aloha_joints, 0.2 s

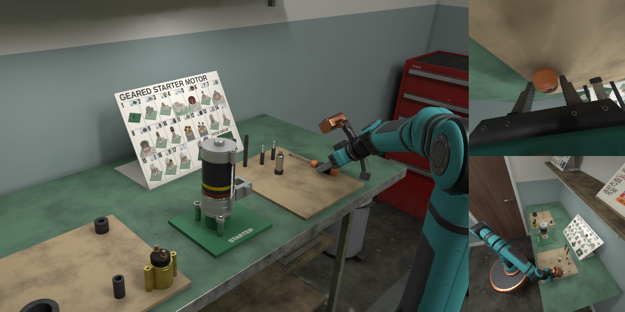R joints 57 -7 121 50 43 -78, 484 -444 28, 70 -12 -71, 17 98 0, 50. Base. Camera 8 739 654, 52 -73 -44, -80 -59 4
[1.001, -0.116, 2.119, 0.868, 0.750, -1.366, 0.45, 0.000, 0.000, 0.000]

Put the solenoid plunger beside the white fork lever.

[1.000, -0.116, 2.118, 0.865, 0.750, -1.363, 0.45, 0.000, 0.000, 0.000]
